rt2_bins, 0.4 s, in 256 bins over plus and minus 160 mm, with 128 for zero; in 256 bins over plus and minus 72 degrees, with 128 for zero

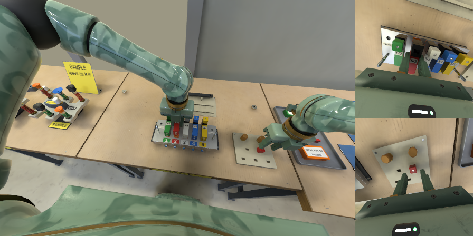R 370 -311 67, 0 0 -100, -1 -100 0, 34. L 418 43 86, 0 0 -100, -1 -100 0, 21. Base. Camera 157 9 496, 57 7 -82, 13 -99 0

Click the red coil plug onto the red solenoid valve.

0 129 129 113 128 128 128 177 128 128 122 129 128 128 254 128 128 128
